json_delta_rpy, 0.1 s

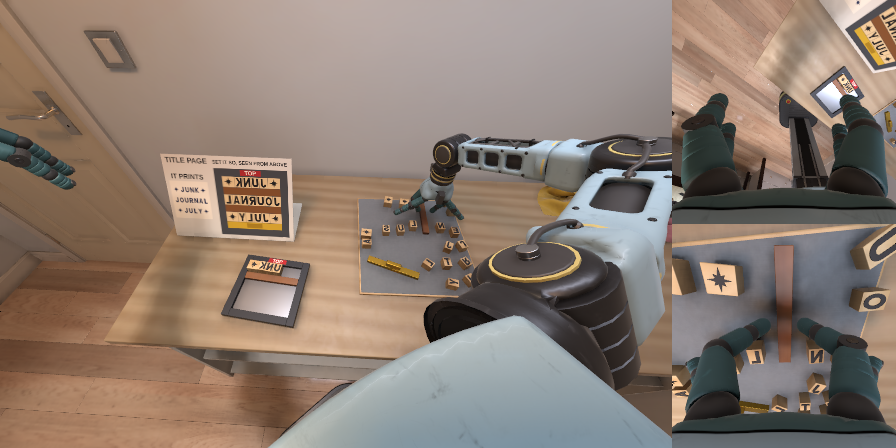R 361 -569 46, 0 0 -100, -67 -74 0, 26, tips 19 -21 131, 19 21 131, -19 94 114, -19 -94 114. L 563 169 382, 0 0 -100, 0 -100 0, 112, tips 19 66 131, 19 -66 131, -19 -66 131, -19 66 131. Base. Head -36 50. Camera 115 -47 600, 52 -38 -77, -59 -81 0

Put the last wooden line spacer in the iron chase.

{"right": {"position": {"x": 0.0, "y": -0.3, "z": -4.9}}}
